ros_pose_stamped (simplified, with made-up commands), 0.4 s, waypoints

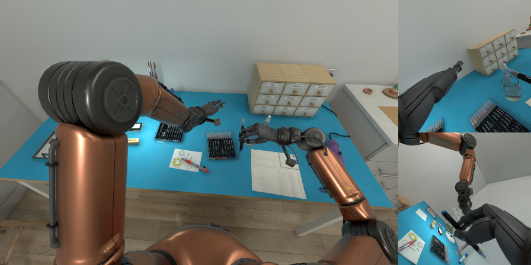R 454 -123 971, 12 75 -65, 9 65 76, 6, tips 12 29 104, 20 47 105, 5 48 105, -8 37 47. L 557 -30 962, 17 -49 -85, -96 9 -25, 24, tips 52 -85 62, 22 -119 84, 3 -124 91, -15 -118 86. Camera 58 6 1458, 65 5 -76, 8 -100 0
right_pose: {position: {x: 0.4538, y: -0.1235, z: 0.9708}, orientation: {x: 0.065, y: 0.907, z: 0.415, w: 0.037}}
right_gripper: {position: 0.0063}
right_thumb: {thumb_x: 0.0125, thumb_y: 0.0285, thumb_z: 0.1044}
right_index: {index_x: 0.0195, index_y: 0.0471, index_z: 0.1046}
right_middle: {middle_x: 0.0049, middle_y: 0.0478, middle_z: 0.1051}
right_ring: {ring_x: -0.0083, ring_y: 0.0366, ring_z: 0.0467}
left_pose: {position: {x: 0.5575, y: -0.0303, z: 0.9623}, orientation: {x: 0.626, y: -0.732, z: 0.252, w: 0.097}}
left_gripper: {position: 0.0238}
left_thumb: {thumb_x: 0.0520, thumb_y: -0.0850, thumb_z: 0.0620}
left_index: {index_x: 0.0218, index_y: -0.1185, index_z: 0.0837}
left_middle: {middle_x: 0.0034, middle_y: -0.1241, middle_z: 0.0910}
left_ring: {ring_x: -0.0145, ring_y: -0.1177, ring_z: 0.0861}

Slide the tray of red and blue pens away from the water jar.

right_gripper: {position: 0.0000}
right_thumb: {thumb_x: 0.0130, thumb_y: 0.0382, thumb_z: 0.1014}
right_index: {index_x: 0.0191, index_y: 0.0429, index_z: 0.1030}
right_middle: {middle_x: 0.0047, middle_y: 0.0439, middle_z: 0.1033}
right_ring: {ring_x: -0.0083, ring_y: 0.0362, ring_z: 0.0467}
left_pose: {position: {x: 0.5575, y: -0.0303, z: 0.9622}, orientation: {x: 0.626, y: -0.732, z: 0.252, w: 0.097}}
left_gripper: {position: 0.0000}
left_thumb: {thumb_x: 0.0234, thumb_y: -0.0425, thumb_z: 0.0705}
left_index: {index_x: 0.0146, index_y: -0.0428, index_z: 0.1052}
left_middle: {middle_x: 0.0050, middle_y: -0.0368, middle_z: 0.0662}
left_ring: {ring_x: -0.0081, ring_y: -0.0333, ring_z: 0.0627}
